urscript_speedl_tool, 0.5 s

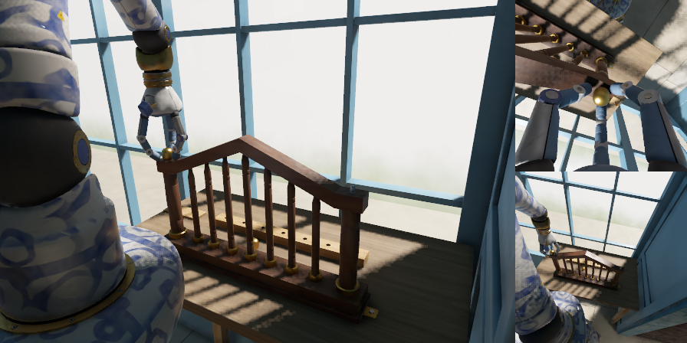R -216 222 768, 0 100 0, -83 0 57, 33, tips 0 -24 147, 21 12 147, -21 12 146. Base. Camera 473, -1 34 94, 100 4 0

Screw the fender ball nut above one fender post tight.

speedl(in_tool([0.000, 0.000, 0.001, -0.01, 0.00, -2.04]), a=5)
rq_move(196)
set_thumb([0.000, 0.000, 0.000])
set_index([0.000, 0.000, 0.000])
set_middle([0.000, 0.000, 0.000])
set_base([0.000, 0.000, 0.000])
